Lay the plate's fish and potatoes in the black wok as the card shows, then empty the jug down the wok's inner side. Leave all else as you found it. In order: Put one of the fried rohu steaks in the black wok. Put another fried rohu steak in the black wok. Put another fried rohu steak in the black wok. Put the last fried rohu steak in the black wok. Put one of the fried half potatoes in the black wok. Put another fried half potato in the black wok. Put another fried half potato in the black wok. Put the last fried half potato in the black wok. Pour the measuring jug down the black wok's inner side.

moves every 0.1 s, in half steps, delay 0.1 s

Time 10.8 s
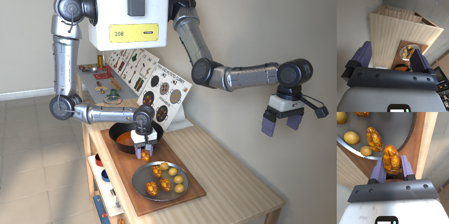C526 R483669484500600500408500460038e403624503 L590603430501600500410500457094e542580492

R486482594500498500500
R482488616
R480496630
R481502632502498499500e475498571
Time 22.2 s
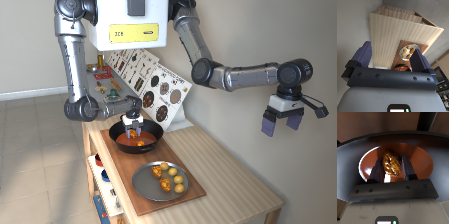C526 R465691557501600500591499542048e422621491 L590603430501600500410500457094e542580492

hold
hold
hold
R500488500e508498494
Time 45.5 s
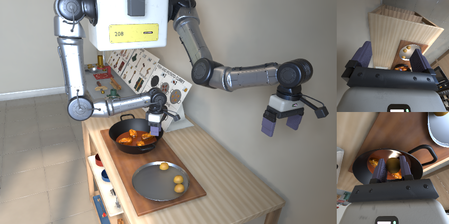C526 R493669531500600501475501403033e416625504 L590603430500600500410500457094e542580492

R487572526500512500500
R496564506
R500552500
R500536500
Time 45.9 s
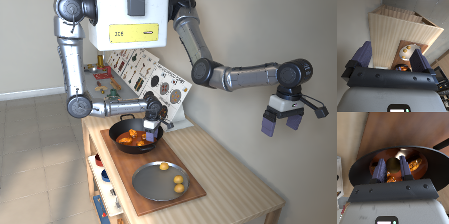C526 R490684538500600500464500407033e413625511 L590603430500600500410500457094e542580492

R500522500
R500512500500500500510
R500504500500500500507
hold
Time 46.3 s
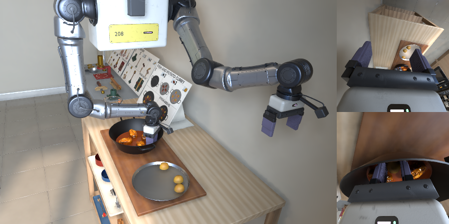C526 R489689538500600500465500406033e414625512 L590603430501600500410500457094e542580492

R500500500
hold
hold
hold
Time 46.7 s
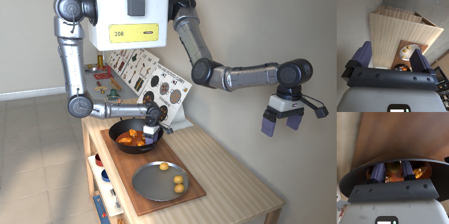C526 R489689538500600500465500406039e414625512 L590603430500600500410500457094e542580492

hold
R501488502
R501474502
R502450499
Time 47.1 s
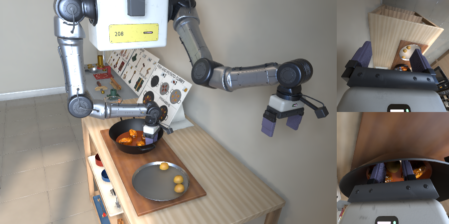C526 R489689538500600500465500406040e414626512 L590603430500600500410500457094e542580492

R501432493500498500500e496498482
R508422470500484500500
R517428442500468500500
R532446411500452500500
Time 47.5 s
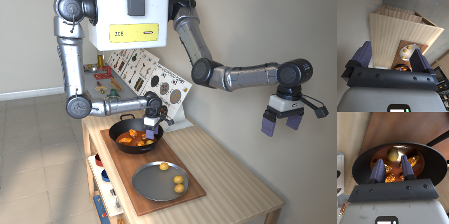C526 R490676536500600500469500405040e413625508 L590603430500600500410500457094e542580492

R538470390500440500503
R541490378500432500500
R541502378500432500500
R538518386500436500500
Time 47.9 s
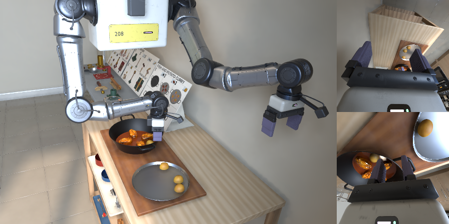C526 R497668515500600501509500400040e420620489 L590603430501600500410500457094e542580492

R534530401500446500500
R521536435500464500500
R510532469499482498500
R501520493
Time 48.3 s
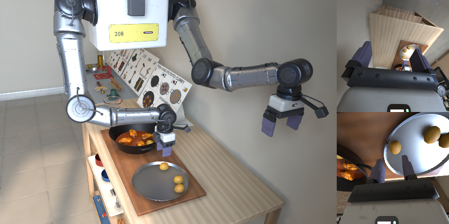C526 R504673494500600501546501411043e426613475 L590603429501600500410500457094e542580492

R499508498500498500500
R502502499
hold
hold
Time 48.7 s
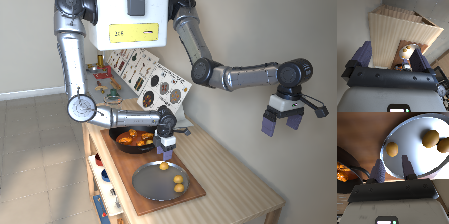C526 R505676493500600501549500413043e427613475 L590603430501600500410500457094e542580492

hold
R504522505498506501500
R510544507498510501500
R510556508
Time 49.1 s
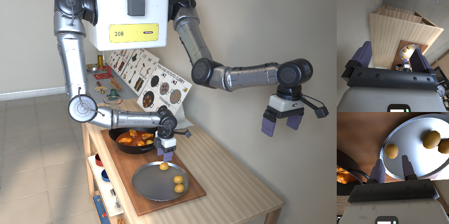C526 R505679494500600500546500411043e427614475 L590603430500600500410500457094e542580492

R505554502499504498496
R500540500
R501524502
R502510499500500500496
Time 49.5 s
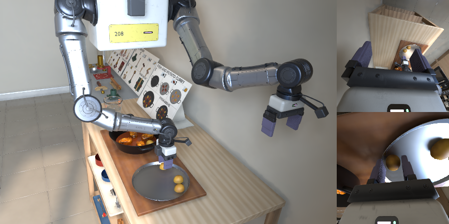C526 R506689494500600500544500410039e430616480 L590603430501600500410500457094e542580492

R500504500500500500496
R499502498500500500496
R499502498500500500496
R501502497498500501496
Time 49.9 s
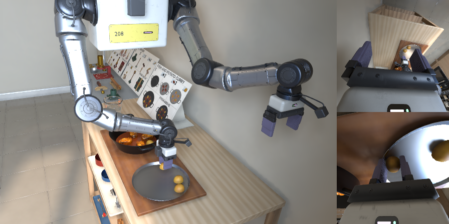C526 R506690495500600500544500410033e431616481 L590603430500600500410500457094e542580492

Re503496492
hold
hold
hold
